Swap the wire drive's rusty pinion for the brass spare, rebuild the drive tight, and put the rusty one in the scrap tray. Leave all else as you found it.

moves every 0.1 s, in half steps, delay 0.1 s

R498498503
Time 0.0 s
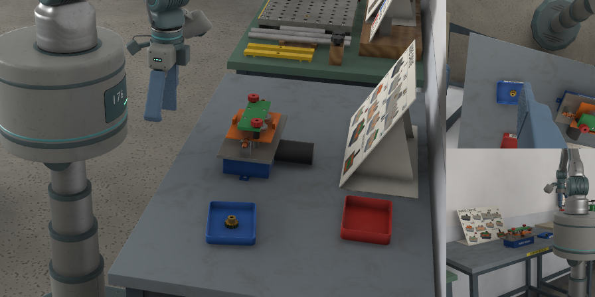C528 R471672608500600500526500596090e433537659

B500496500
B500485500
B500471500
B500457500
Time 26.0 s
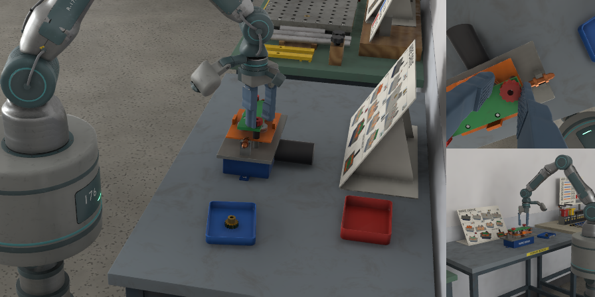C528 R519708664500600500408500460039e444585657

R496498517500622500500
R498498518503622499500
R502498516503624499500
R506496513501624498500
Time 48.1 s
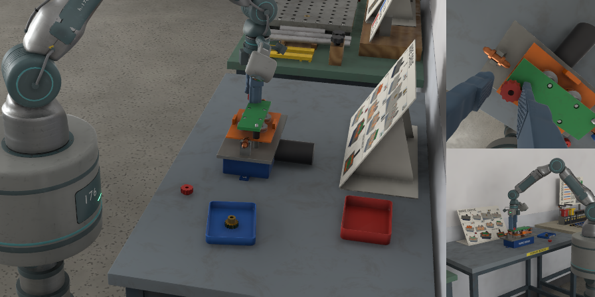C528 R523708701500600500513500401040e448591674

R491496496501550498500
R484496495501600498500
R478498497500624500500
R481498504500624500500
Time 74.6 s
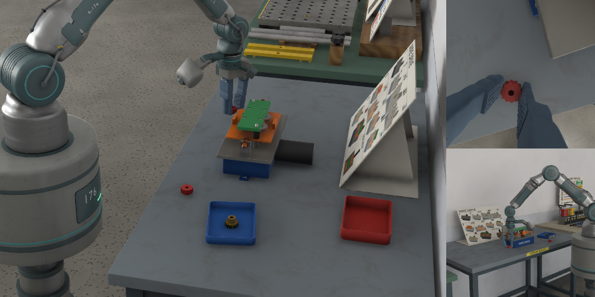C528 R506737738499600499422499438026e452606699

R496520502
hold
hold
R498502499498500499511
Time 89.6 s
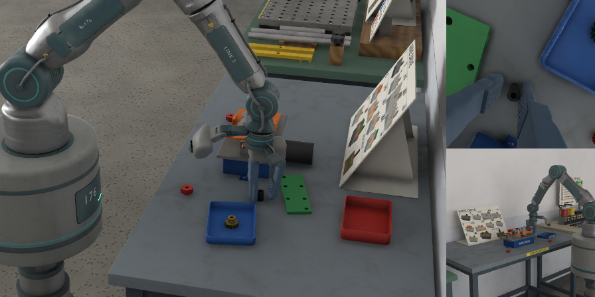C528 R522739630498600499401498488027e462601640

R494422517500504500500
R495408533500506500500
R497404546500510500500
R498410558500512500500
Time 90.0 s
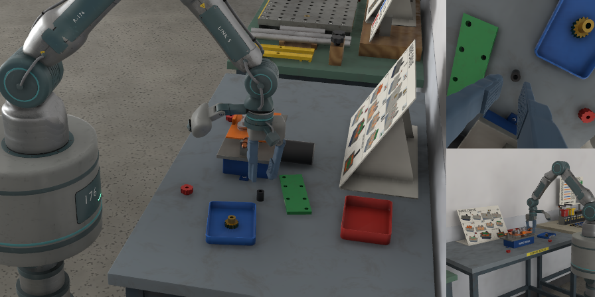C528 R521723635499600499400499491027e453591644

R498416570500514500500
R498430580500516500500
R496446590503518499500
R495464599503518499500
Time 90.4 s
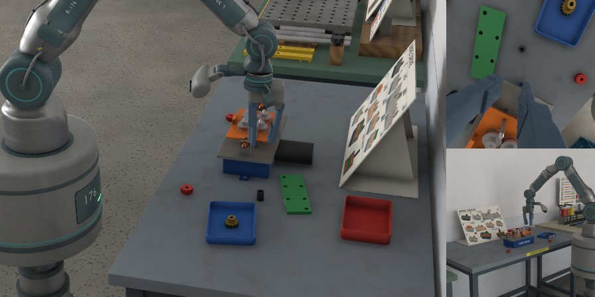C528 R521707650499600499400499502027e445585652

R496478605501520498500
R497490608500522500500
R497496608503522499500
R495500607503520499500
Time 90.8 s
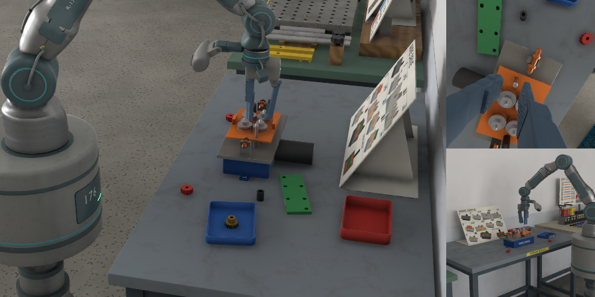C528 R520704675499600499402500519027e444585661

R495498607503520499500
R496498605501520498500
R497498600501520498500
R495500585503516499500
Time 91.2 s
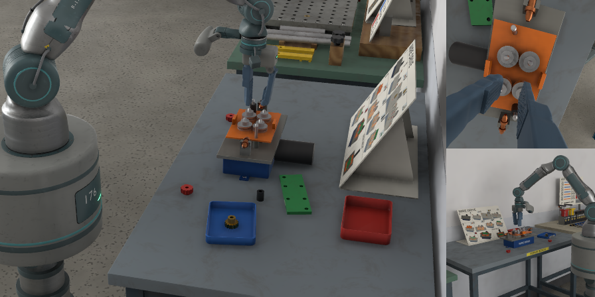C528 R520704694500600499405500531027e445588671

R496502562503512499500
R497502534503508499500
R498500513
hold
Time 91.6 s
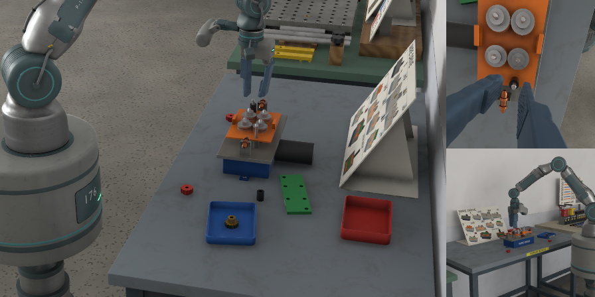C528 R520705705500600499408500539027e445589675

hold
R498510499
R498524499
R498536499
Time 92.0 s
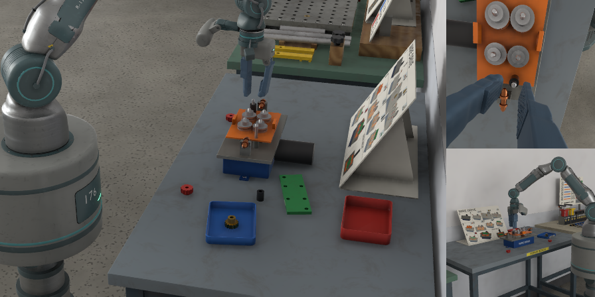C528 R520706706500600500408500539027e446590675

R498540499
R497538498
R498528499
R499514497
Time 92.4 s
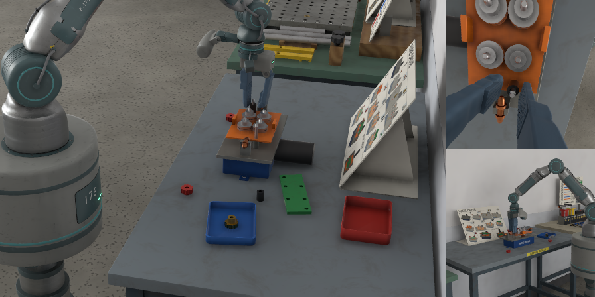C528 R520715706500600500408500539027e450593677

R502502497
hold
hold
hold
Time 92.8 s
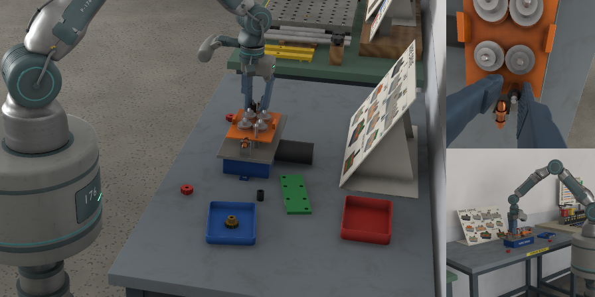C528 R521716705500600500408500539027e450594677

R498498499501498498473
hold
R497498498500500500500
hold
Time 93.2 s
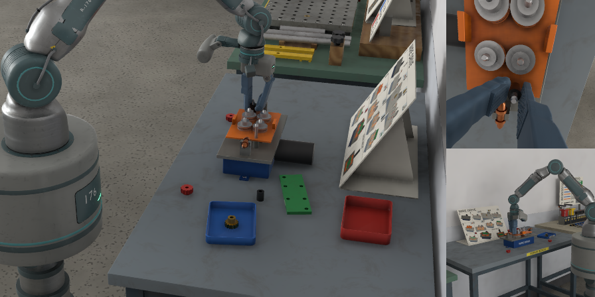C528 R521716705500600500408500539016e450594677

R498490499
R498476499
R498460499
R497448498
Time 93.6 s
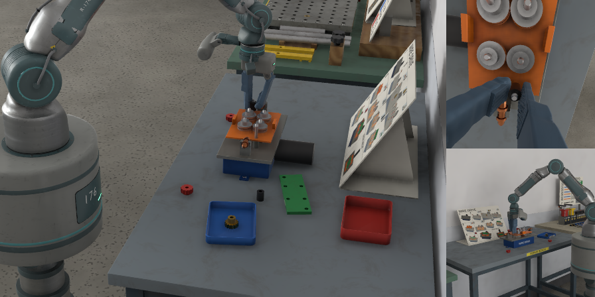C528 R521712705500600500408500539016e449592676

R497446498
R498454499
R498472499
hold
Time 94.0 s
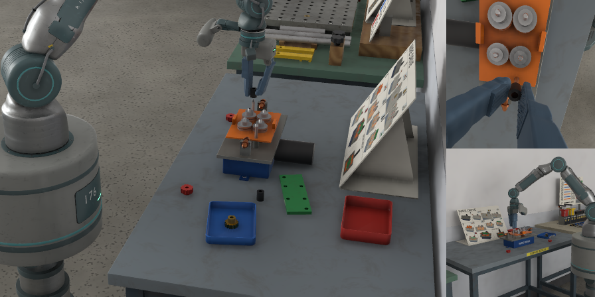C528 R521703705500600500408500539016e445589675

hold
R497496498
hold
R499496509500508500500
R504498527500522500500
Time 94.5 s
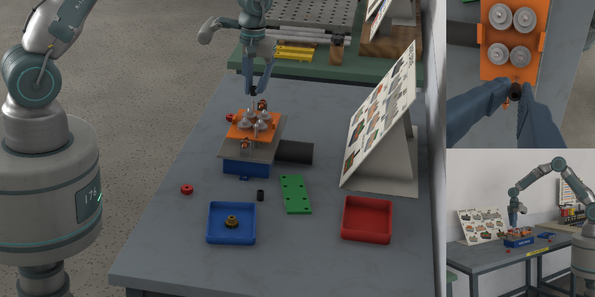C528 R521703706500600500409500540016e445589675

R511502553500538500500
R517512573501556498500
R519524589503568499500
R522530595503574499500
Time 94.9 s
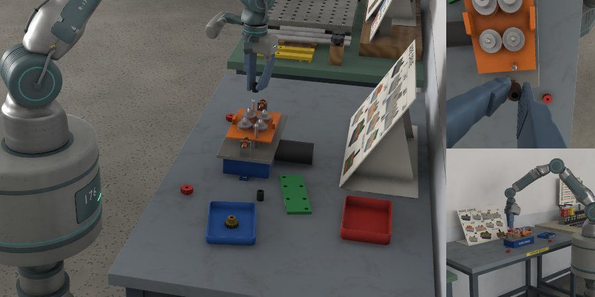C528 R523705717500600500425500566016e450595683

R520540590503570499500
R517556580503562499500
R514572566504550498500
R511586550502540497500
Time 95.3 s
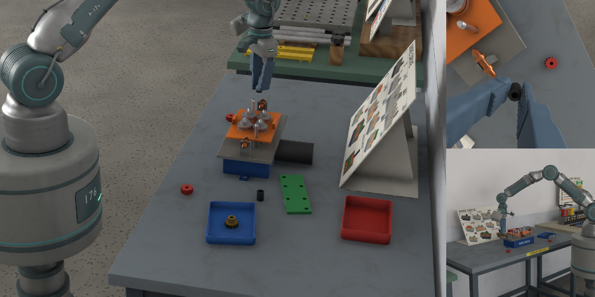C528 R528715735499600500464499593016e457608693

R507592538502530497500
R506588528503524499500
R504574519503516499500
R501556510501508498500
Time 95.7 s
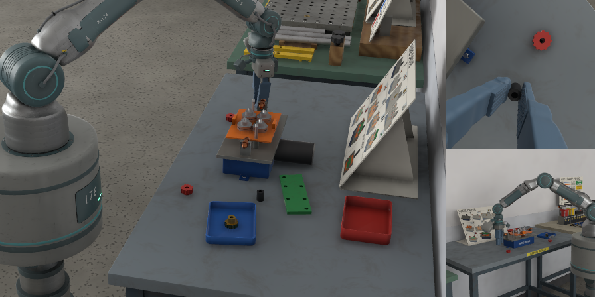C528 R530734743499600501485499599016e462620699

R498534503501504498500
hold
hold
R497500498500500500512
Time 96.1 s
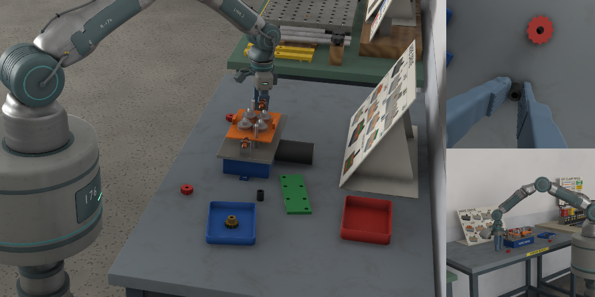C528 R530740744500600502488498599016e463622700

hold
hold
hold
R498492499
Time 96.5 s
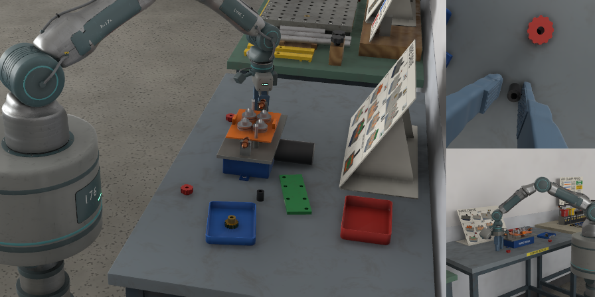C528 R530741744499600502488498599028e463623701

R499476502
R498454503
R497426498
R495404490
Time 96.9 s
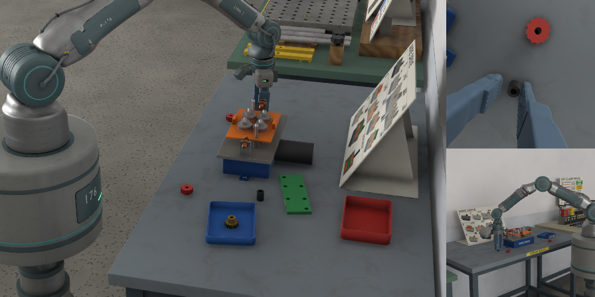C528 R530735745500600502488498599028e461618699

R493392481500502500500
R491392473500504500518
R486410448500510500500
R482432421503514499500
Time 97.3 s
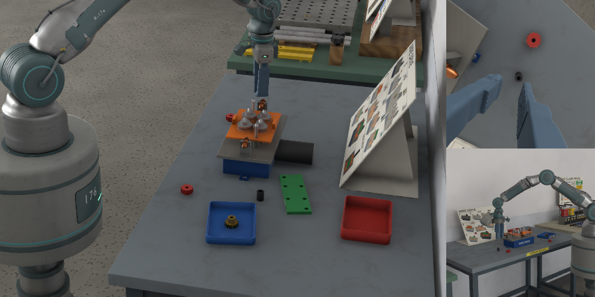C528 R529714741500600502490498599030e455606693

R478452402503516499500
R477464397503516499500
R475476395502516501500
R474486393502518501500
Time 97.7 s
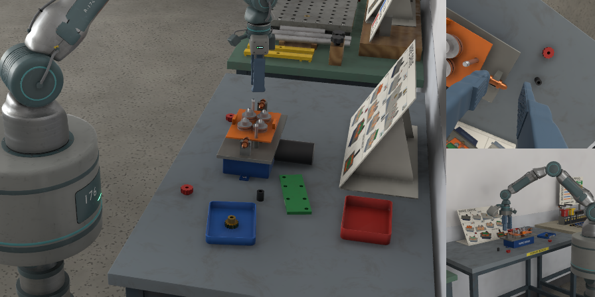C528 R525705721501600505501495600046e448593680

R475492391502518501500
R475496391502518501500
R475502395502516501500
R477508404502516501500
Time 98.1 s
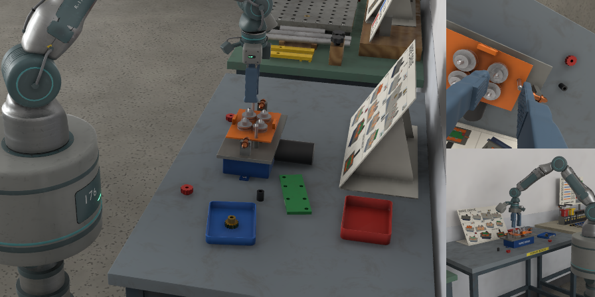C528 R520704696502600507515493599046e444586668

R481510423502512501500
R487508446500508500500
R491504473500504500500
hold
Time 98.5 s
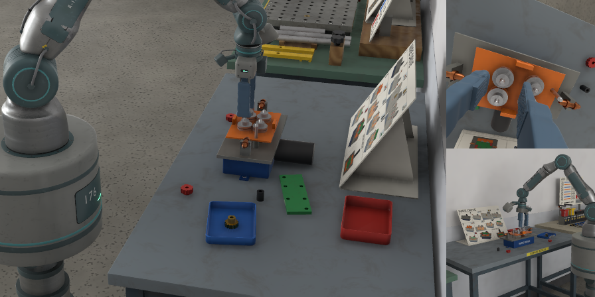C528 R517706685502600508522492597046e442585663

hold
hold
R497518498
R497536498498500499500
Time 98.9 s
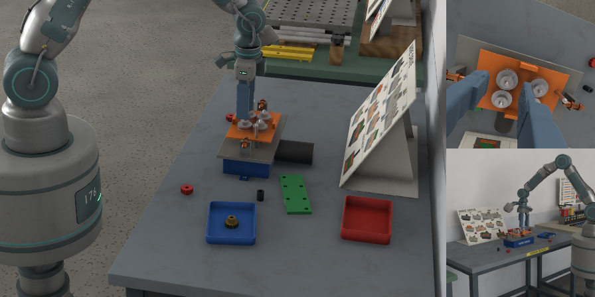C528 R517708684502600508522492597046e443585663

R498546499
R498540499
R496524495
R495508492
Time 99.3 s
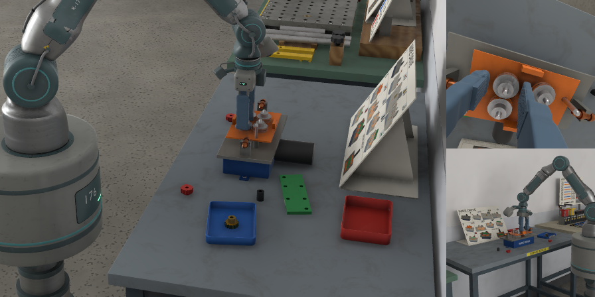C528 R517716684502600507522493597046e447588664

hold
hold
R497496498500500500460
R497496498500500500460
R497496498500500500460
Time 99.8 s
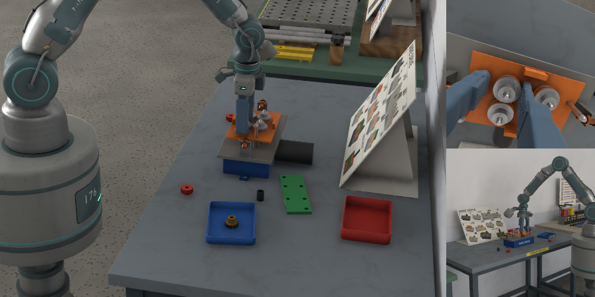C528 R517716684502600507522492597046e447588664

hold
R499496497500500500490
R498496499500500500490
R498494499500500500490
